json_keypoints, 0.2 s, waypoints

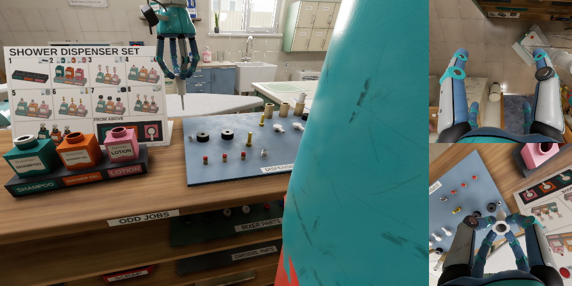R 432 -411 210, 0 0 -100, 86 -52 0, 25, tips 0 -19 123, 20 0 122, 0 19 122, -18 0 123. L 436 285 323, 0 0 -100, 0 -100 0, 126, tips 0 73 123, 73 0 123, 0 -73 123, -73 0 123. Base. Head -58 31. Camera 124 -76 279, 45 -73 -52, -85 -53 0
{"right": {"points": [431.8, -410.4, 329.9, 412.4, -398.9, 209.9, 450.9, -422.2, 209.9], "thumb": [0.0, -19.2, 122.6], "index": [20.3, 0.0, 122.4], "middle": [0.0, 19.3, 122.4], "ring": [-18.2, 0.0, 122.8]}, "left": {"points": [436.0, 285.1, 443.0, 435.9, 212.1, 323.0, 435.8, 358.2, 323.0], "thumb": [0.0, 72.7, 123.1], "index": [72.8, 0.0, 123.1], "middle": [0.0, -72.8, 123.1], "ring": [-72.8, 0.0, 123.1]}, "base": [0.0, 0.0, 0.000], "head": [-1.013, 0.541]}

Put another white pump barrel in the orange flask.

{"right": {"points": [461.0, -354.0, 333.4, 448.1, -346.2, 213.5, 473.9, -361.8, 213.4], "thumb": [0.0, -11.2, 119.4], "index": [8.3, -1.0, 117.4], "middle": [1.0, 7.4, 117.4], "ring": [-6.3, -1.0, 117.6]}, "left": {"points": [435.9, 285.1, 442.9, 435.8, 212.1, 322.9, 435.7, 358.2, 322.9]}, "base": [-0.2, 0.0, 0.000]}
